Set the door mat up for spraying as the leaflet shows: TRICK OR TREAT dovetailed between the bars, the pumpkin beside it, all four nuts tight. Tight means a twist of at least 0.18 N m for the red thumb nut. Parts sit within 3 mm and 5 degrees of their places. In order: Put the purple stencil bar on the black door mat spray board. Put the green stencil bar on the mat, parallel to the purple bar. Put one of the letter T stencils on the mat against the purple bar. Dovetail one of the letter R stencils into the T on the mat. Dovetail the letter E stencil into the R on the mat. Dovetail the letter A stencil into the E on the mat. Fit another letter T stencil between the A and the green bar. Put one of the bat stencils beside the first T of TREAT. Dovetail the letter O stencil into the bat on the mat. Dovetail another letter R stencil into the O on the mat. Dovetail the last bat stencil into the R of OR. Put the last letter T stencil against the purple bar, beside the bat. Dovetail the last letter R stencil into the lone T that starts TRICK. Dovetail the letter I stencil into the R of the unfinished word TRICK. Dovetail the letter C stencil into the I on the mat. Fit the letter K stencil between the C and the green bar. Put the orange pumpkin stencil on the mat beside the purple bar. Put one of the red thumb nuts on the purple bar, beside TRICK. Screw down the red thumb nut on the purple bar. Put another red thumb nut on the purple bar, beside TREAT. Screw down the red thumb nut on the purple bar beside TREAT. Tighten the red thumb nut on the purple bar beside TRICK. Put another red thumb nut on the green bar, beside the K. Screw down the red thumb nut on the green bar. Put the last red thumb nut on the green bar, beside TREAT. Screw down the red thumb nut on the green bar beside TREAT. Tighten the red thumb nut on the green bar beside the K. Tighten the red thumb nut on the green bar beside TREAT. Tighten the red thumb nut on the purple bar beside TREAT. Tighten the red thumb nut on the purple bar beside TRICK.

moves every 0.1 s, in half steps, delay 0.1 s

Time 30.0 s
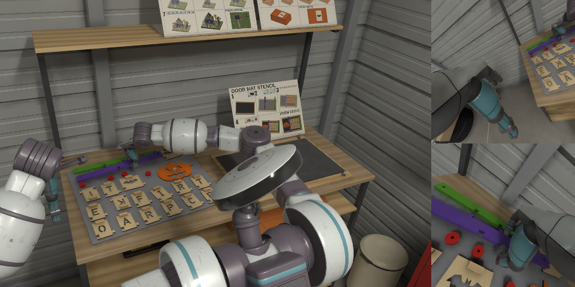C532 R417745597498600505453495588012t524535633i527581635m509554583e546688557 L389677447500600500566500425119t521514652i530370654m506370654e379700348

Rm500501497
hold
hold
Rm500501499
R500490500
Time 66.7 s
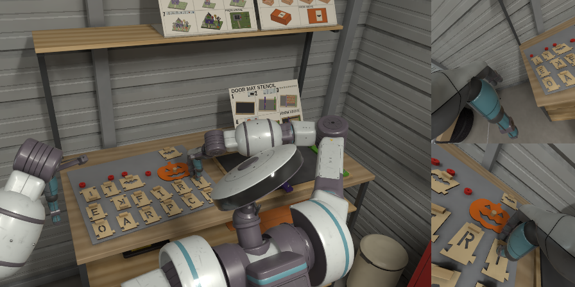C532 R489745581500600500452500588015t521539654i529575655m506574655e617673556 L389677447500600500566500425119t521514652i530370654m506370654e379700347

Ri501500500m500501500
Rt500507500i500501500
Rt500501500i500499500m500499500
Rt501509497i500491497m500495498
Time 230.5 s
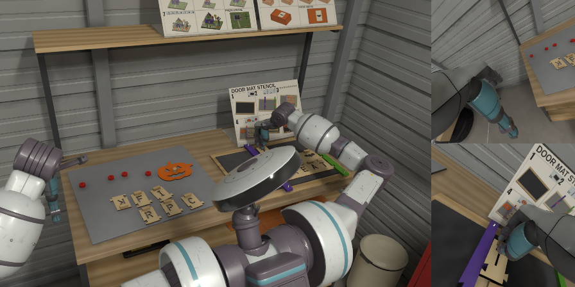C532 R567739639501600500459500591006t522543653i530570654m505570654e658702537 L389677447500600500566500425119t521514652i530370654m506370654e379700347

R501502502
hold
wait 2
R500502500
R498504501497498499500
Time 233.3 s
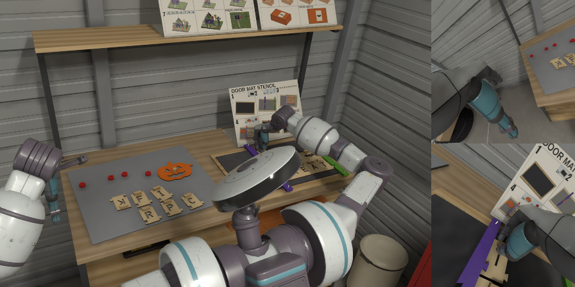C532 R567743640501600500458501591010t522541653i530572654m505572654e658704537 L389677447500600500566500425119t521514652i530370654m506370654e379700347

R500500500t500498500i500502500m500503500
Rt500496500i500504500m500504500
Rt500496500
Rt500498500i500504500m500503500
Rm500502500
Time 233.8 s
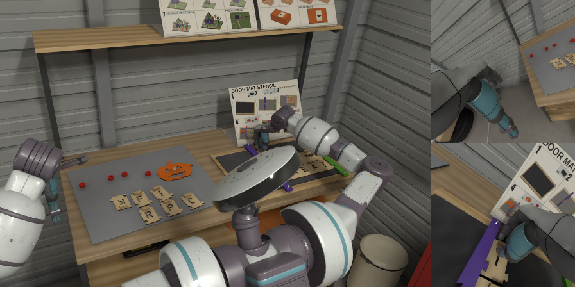C532 R567743640501600500458501591018t521537653i530576654m505576654e658704537 L389677447500600500566500425119t521514652i530370654m506370654e379700347

Ri500502500m500502500
R500498500
R500496500
R500492500t500499500i500502500m500502500
R499482498
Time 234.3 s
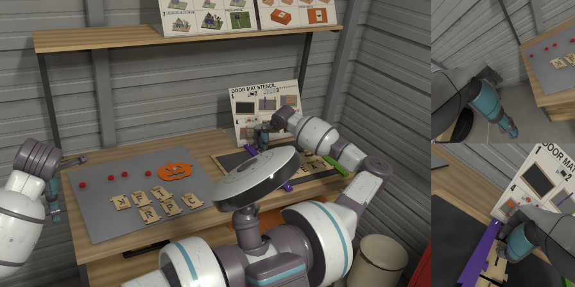C532 R567743640501600500458501591020t521537653i530578654m505578654e658704537 L389677447500600500566500425119t521514652i530370654m506370654e379700347

R495470496
R480460482
R462458465
R442472447
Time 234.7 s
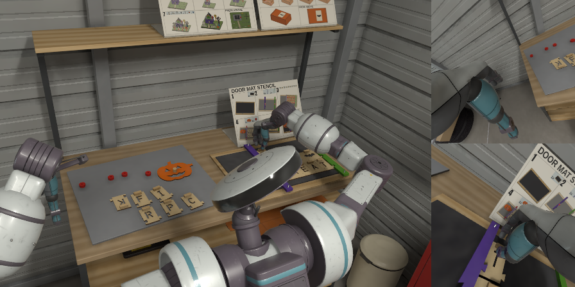C532 R566737638501600500458501591023t521537653i530580654m505580654e658703537 L389677447500600500566500425119t521514652i530370654m506370654e379700347

R427490434e487494510
R421500429500498500500
R423500428
R423502428
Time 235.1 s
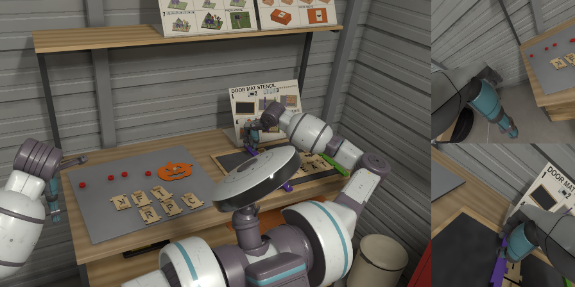C532 R551733625501600500457500590023t521537653i530580654m505580654e655702539 L389677447500600500566500425119t521514652i530370654m506370654e379700347

R421502429498498501500e470498520
R421500429e467496523
R421498429e463500525
R421500429499498498500e458502528
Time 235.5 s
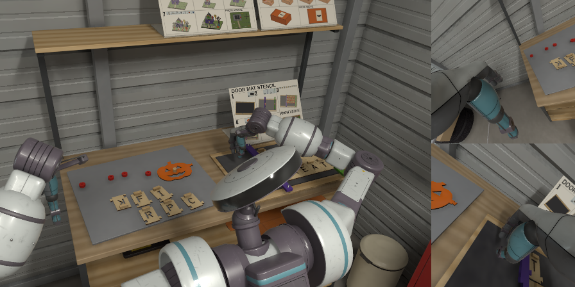C532 R534733609500600500456500590023t521537653i530580654m505580654e650702543 L389677447500600500566500425119t521514652i530370654m506370654e379700347

R421500429e452500529
R421500429e446502531
R421500429498498501500e443502530
R421502429e441502529
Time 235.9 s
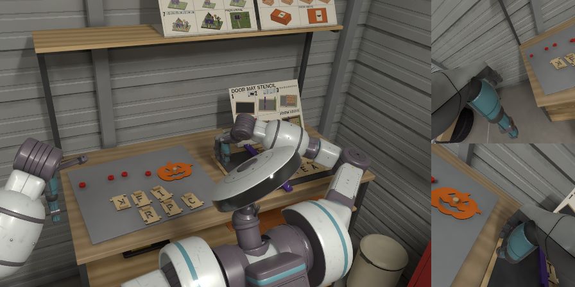C532 R517733594501600500456500590023t521537653i530580654m505580654e639702549 L389677447500600500566500425119t521514652i530370654m506370654e379700347

R423500428e432500530
R423500428500498500500e424500530
R421500429e419500528
R421500429e415498526
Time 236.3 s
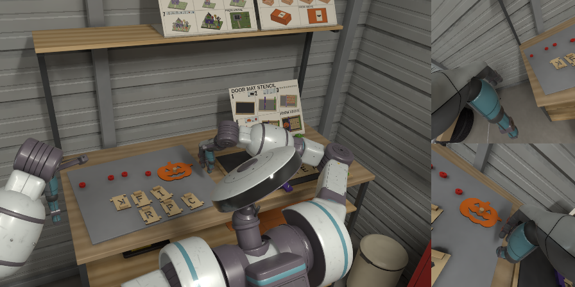C532 R499734578500600500455500589023t521537653i530580654m505580654e625703556 L389677447500600500566500425119t521514652i530370654m506370654e379700347

R421500429e411496524
R421502429500498500500e408496521
R420500427e405496518
R421500429500498500500e401496514
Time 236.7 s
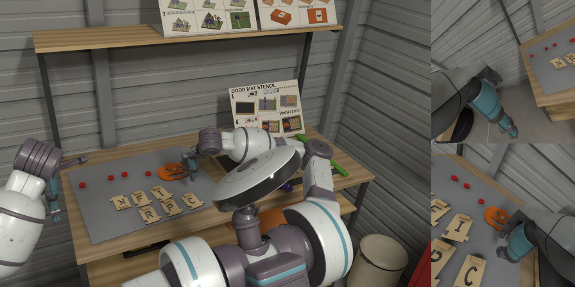C532 R482734563500600500454500589023t521537653i530580654m505580654e605702561 L389677447500600500566500425119t521514652i530370654m506370654e379700347

R421500429e398496509
R423502428e397498504
R422498426500498500500e397494500
R423500428e396494495
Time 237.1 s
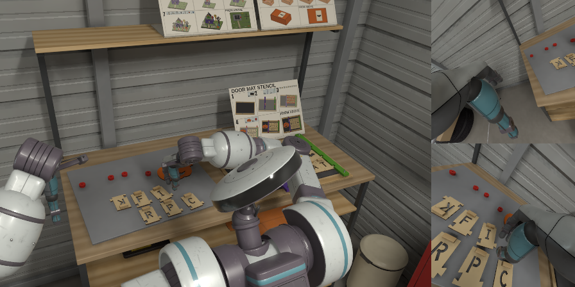C532 R465734547501600500453500588023t521537653i530580654m505580654e583701563 L389677447500600500566500425119t521514652i530370654m506370654e379700347

R421500429500498500500e395494489
R426506433e402498485
R436514441e421486485
R458524462e454472490
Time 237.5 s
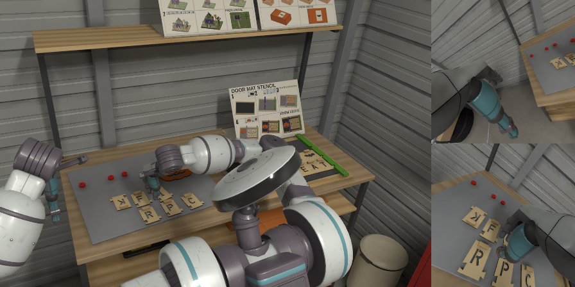C532 R448734532501600500452501588023t521537653i530580654m505580654e561700561 L389677447500600500566500425119t521514652i530370654m506370654e379700347

R482526483e487482498
R498520497e504500502
hold
hold
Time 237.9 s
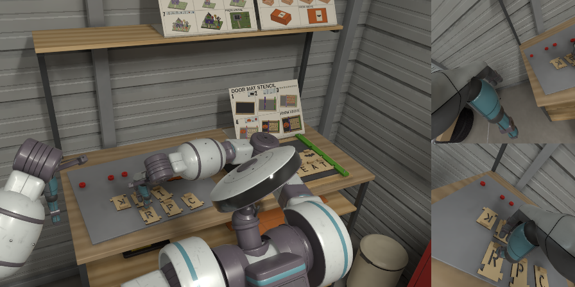C532 R442739526501600500452500588023t521537653i530580654m505580654e554697560 L389677447500600500566500425119t521514652i530370654m506370654e379700347

hold
R498512501
R498526501
R500534500
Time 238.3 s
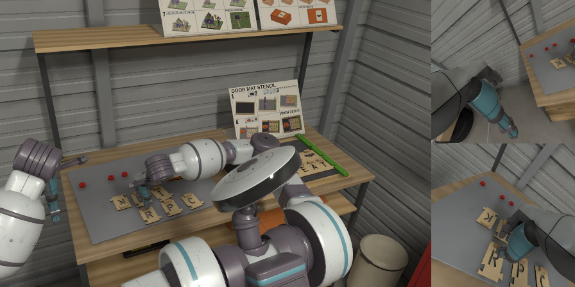C532 R442740526501600500452500588023t521537653i530580654m505580654e555697560 L389677447500600500566500425119t521514652i530370654m506370654e379700347

R500530500
R500518500
hold
hold
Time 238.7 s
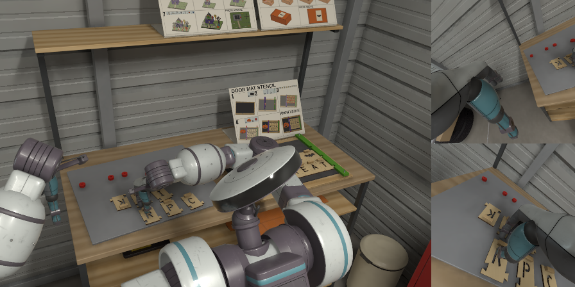C532 R442746527501600500452501588023t521537653i530580654m505580654e555701560 L389677447500600500566500425119t521514652i530370654m506370654e379700347

Rt500500501i500499500m500498500
Rt500503501i500495500m500495500
hold
Rt500505500i500495500m500495500
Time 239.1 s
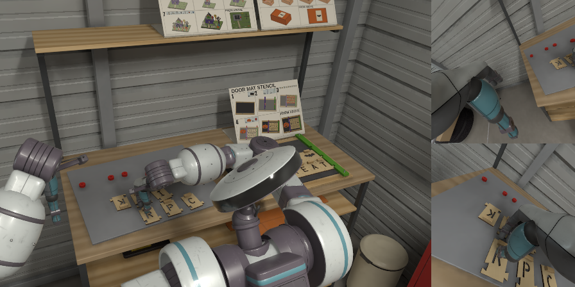C532 R442746526501600500452501588019t521538653i530577655m505577654e555701560 L389677447500600500566500425119t521514652i530370654m506370654e379700347

Rt500506500i500495500m500495500
Rt500507499i500495500m500495500
Rt500507500i500500499m501500500
Rt500507499i500501499
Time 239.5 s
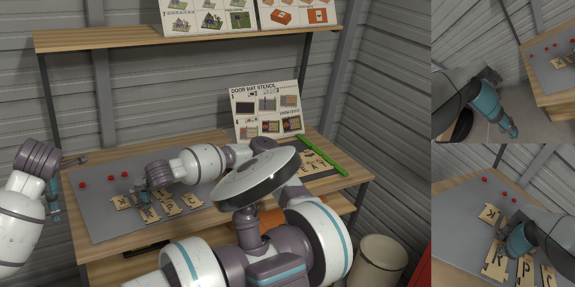C532 R442745527501600500452501588010t521542654i530573655m505573655e555701560 L389677447500600500566500425119t521514652i530370654m506370654e379700347

Rt501506498i500495499m500497499
Rt502514495i499488497m500492497
Rt503522491i499482494m500489495
Rt503525490i499482493m501489495
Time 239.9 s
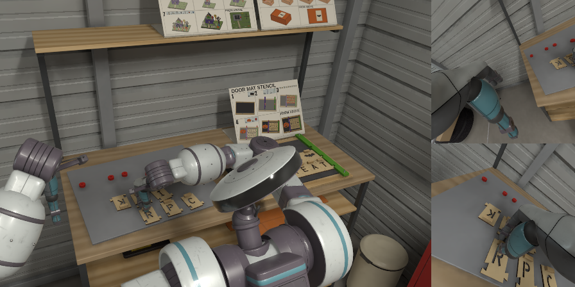C532 R442746526501600500452501588007t521544653i530572655m506572655e555701560 L389677447500600500566500425119t521514652i530370654m506370654e379700347

R500502500m501490496
R500488500
R501470502e504478502
R507446507e508464502
R517432516e522460505
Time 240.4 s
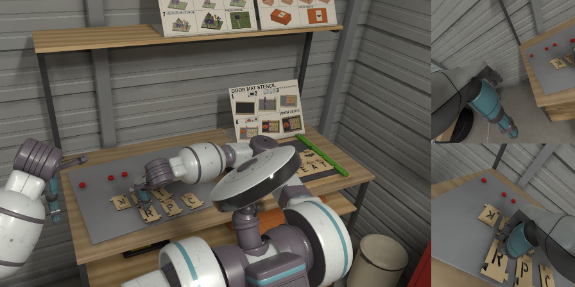C532 R442743527501600500452501588006t521545653i529571654m506572655e555699560 L389677447500600500566500425119t521514652i530370654m506370654e379700347

R539444533e548472510
R560466552e577488514
R575486565e595500514
R579496569500502500500e605502511
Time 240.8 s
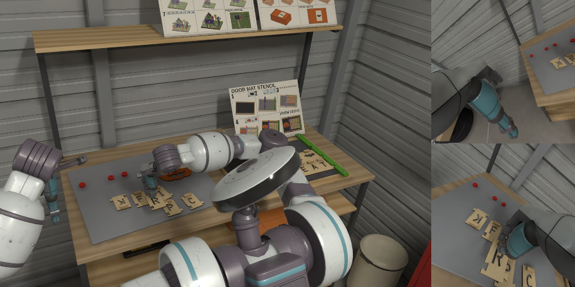C532 R450732533501600500452500588006t521545653i529571654m506571655e565693562 L389677447500600500566500425119t521514652i530370654m506370654e379700347

R580500570
R581500570
R581502570500502500500e606508496
R580500570e600504491
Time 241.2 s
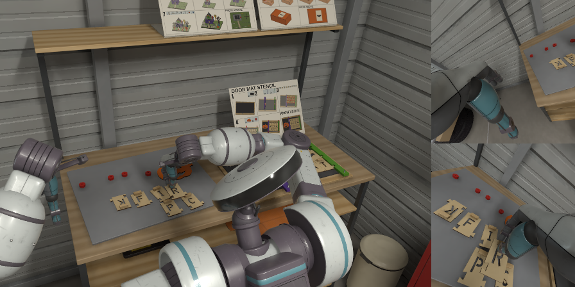C532 R468731548500600500453500588006t521545653i529571654m506571655e588695563 L389677447500600500566500425119t521514652i530370654m506370654e379700347

R580498570e599506486
R580498570499502498500e597506483
R580500570e592504479
R580502570500502500500e592504474
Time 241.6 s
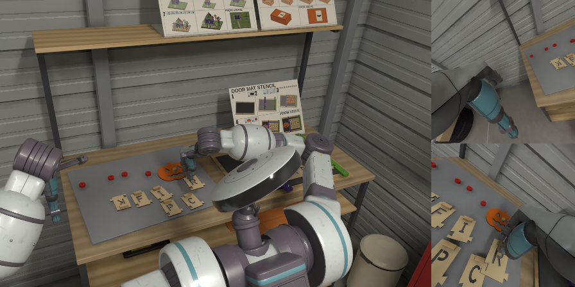C532 R485731564500600500454500589006t521545653i529571654m506571655e610696560 L389677447500600500566500425119t521514652i530370654m506370654e379700347

R580502570e588508472
R580500570500502500500e583508471
R580500570e575502469
R579498571e573502467
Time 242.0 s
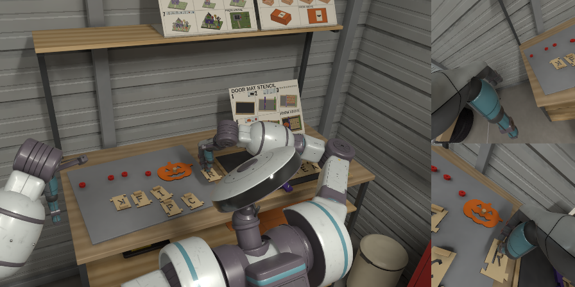C532 R505731581500600500455501589006t521545653i529571654m506571655e633697553 L389677447500600500566500425119t521514652i530370654m506370654e379700347

R580500570500502500500e566504467
R580500570e562504467
R580500570503502501500e559504466
R580500570e553504468
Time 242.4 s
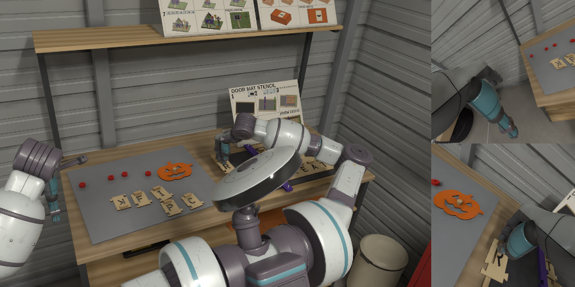C532 R521731594500600500456501590006t521545653i529571654m506571655e643698547 L389677447500600500566500425119t521514652i530370654m506370654e379700347

R579500569500502500500e545500470
R580500570e537498473
R580500570e535498474
R580500570
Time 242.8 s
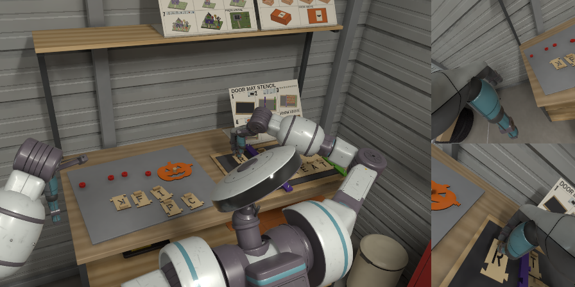C532 R538731610500600500457500590006t521545653i529571654m506571655e653698541 L389677447500600500566500425119t521514652i530370654m506370654e379700347

R579502571502502499500
R579500571
R580500570501502502500
R582498569e514496489
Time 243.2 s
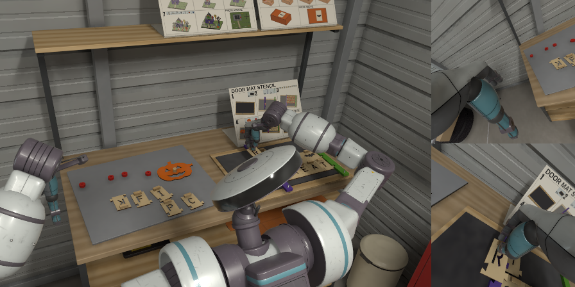C532 R556731625501600500457500590006t521545653i529571654m506571655e659699536 L389677447500600500566500425119t521514652i530370654m506370654e379700347

R580500570502502499500e511496491
R577504568502502499500e503496498
R563524557
R548542541
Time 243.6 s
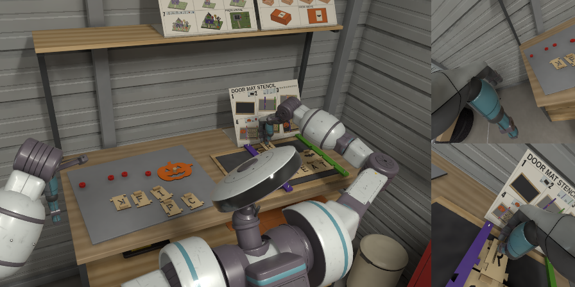C532 R573731640500600500458500591006t521545653i529571654m506571655e661698535 L389677447500600500566500425119t521514652i530370654m506370654e379700347

R526546524502502499500
R510536508
R500520500
hold
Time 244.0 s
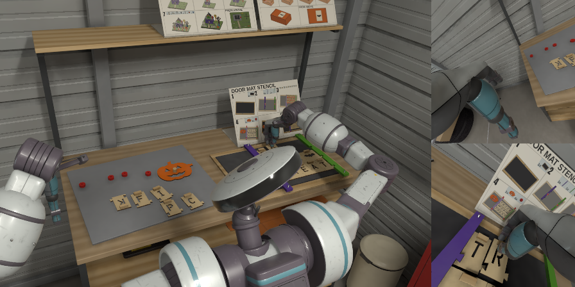C532 R580740646501600500459500591006t521545653i529571654m506571655e662701534 L389677447500600500566500425119t521514652i530370654m506370654e379700347

hold
hold
hold
R502502499500498500500
R503504498500496500500
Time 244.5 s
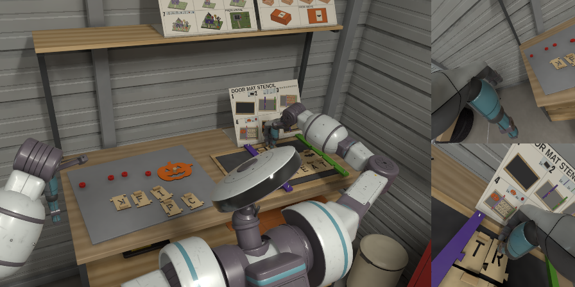C532 R580741646501600501459500591006t521545653i529571654m506571655e662701534 L389677447500600500566500425119t521514652i530370654m506370654e379700347

R503508498
R502510499
R500510500
R499508498
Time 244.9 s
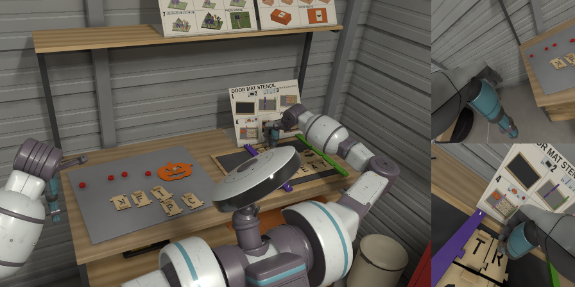C532 R581742646501600501458500591006t521545653i529571654m506571655e662701533 L389677447500600500566500425119t521514652i530370654m506370654e379700347

R499506498
R499504498
hold
hold
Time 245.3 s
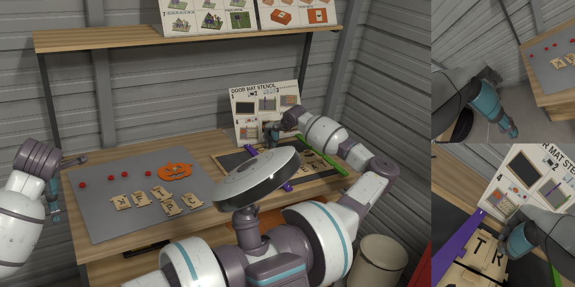C532 R581743645501600501458500591006t521545653i530571654m506572655e662702533 L389677447500600500566500425119t521514652i530370654m506370654e379700347

Rt502520493i500486495m500492496
Rt501509497i500494498m500496498
Rt500499500i500501500m501500500
Rm500501500
Ri500501500m500501500
Rt500499500i500501500m500501500
Rt500498500i500502500m500502500
Rt500494500i500505500m500506500
Rt500493500m500505500
Ri500503500
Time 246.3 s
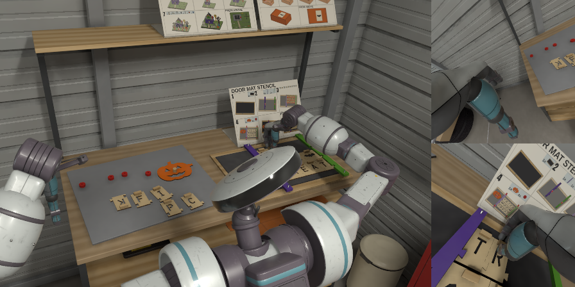C532 R580743645501600501458500591013t521542653i530575655m506576655e662702533 L389677447500600500566500425119t521514652i530370654m506370654e379700347

Rt501494501
Rm499500500
R500500500
R500498500
R500496500t500497501i500501500m500501500
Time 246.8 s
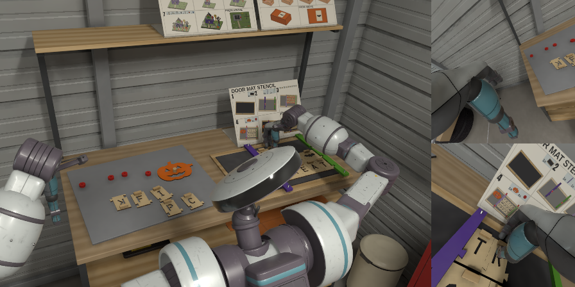C532 R580743645501600500458500591022t522536653i530578655m505579655e662702533 L389677447500600500566500425119t521514652i530370654m506370654e379700347

R500484500t500498500
R497470499t500501500i500501500
R480460486500498500500t500502500
R457458472
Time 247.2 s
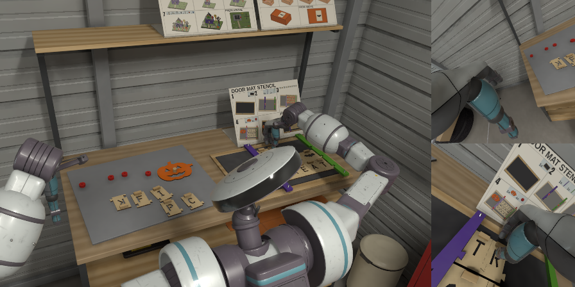C532 R580739645501600501458500591025t522534654i530579655m506580655e662701534 L389677447500600500566500425119t521514652i530370654m506370654e379700347

R436468457500496500500t500502500e491488508
R420486446500496500500e489492509
R412498441500496500500e486500511
R411502442498494501500e480500517
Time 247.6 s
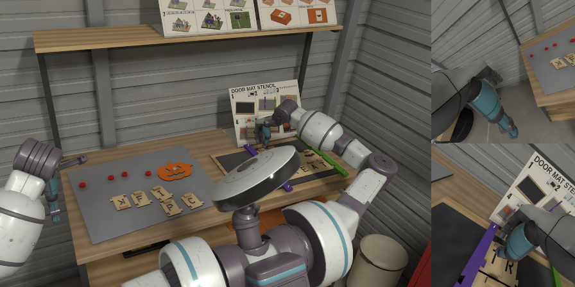C532 R565733635501600501455499589023t522536654i530579655m506580655e660699535 L389677447500600500566500425119t521514652i530370654m506370654e379700347

R411502442498494501500e476498519
R411502439e471500522
R410498440500496500500e468500524
R411500439500494500500e465504526
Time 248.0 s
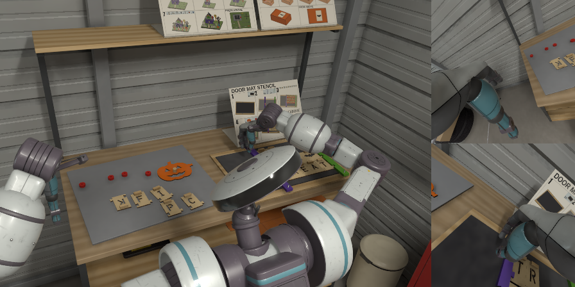C532 R545734622500600501452499588023t522536654i530579655m506580655e655699539 L389677447500600500566500425119t521514652i530370654m506370654e379700347

R411500439498494501500e458500528
R411500439497494499500e457498529
R410500440e447498532
R411502442500496500500e444502532
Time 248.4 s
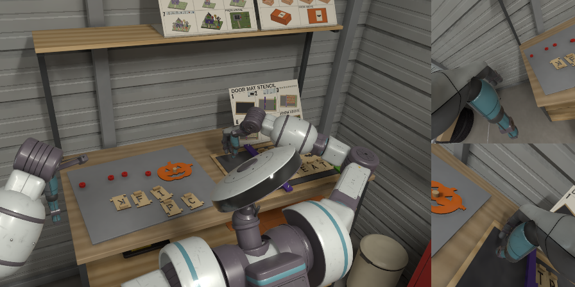C532 R526734609501600500449500586023t522536654i530579655m506580655e647699545 L389677447500600500566500425119t521514652i530370654m506370654e379700347

R410498440500494500500e442498531
R411502439500494500500e437500531
R411500439498494501500e436500530
R412498441498494501500e429498529
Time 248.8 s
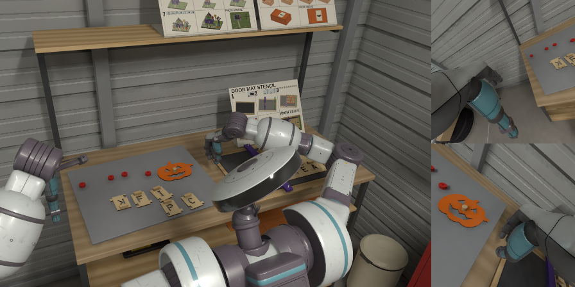C532 R506734596501600500446500584023t522536654i530579655m506580655e634699552 L389677447500600500566500425119t521514652i530370654m506370654e379700347

R411498442e426498529
R410500440500496500500e422498526
R411500439500494500500e419496524
R411502439500494500500e419496521
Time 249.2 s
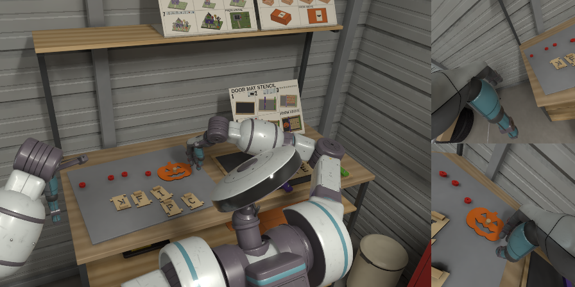C532 R487733583500600500443500582023t522536654i530579655m506580655e618699558 L389677447500600500566500425119t521514652i530370654m506370654e379700347

R412502441500496500500e413498518
R411498442500496500500e413496515
R411500439500494500500e409496511
R411500439e406498508
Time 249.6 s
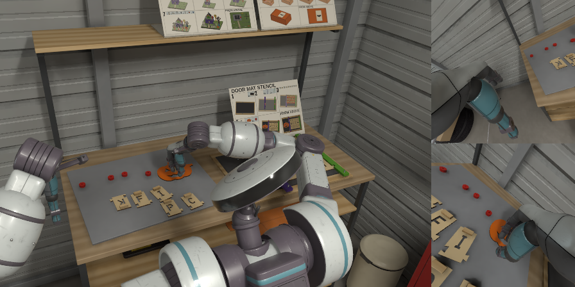C532 R468734570501600500440501580023t522536654i530579655m506580655e599698562 L389677447500600500566500425119t521514652i530370654m506370654e379700347

R416504443501496502500e413498504
R425514450500494500500e426504501
R449522466e451510500
R476530484e478516499
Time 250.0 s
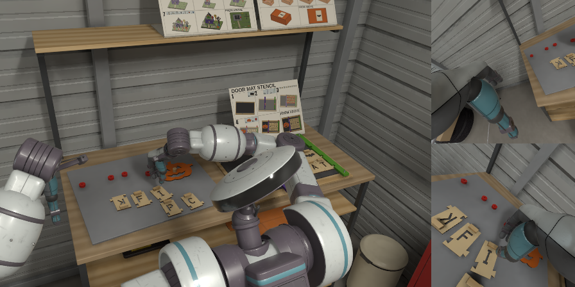C532 R449736558501600500437501577023t522536654i530579655m506580655e577698563 L389677447500600500566500425119t521514652i530370654m506370654e379700347

R496522498499500503500
hold
hold
hold
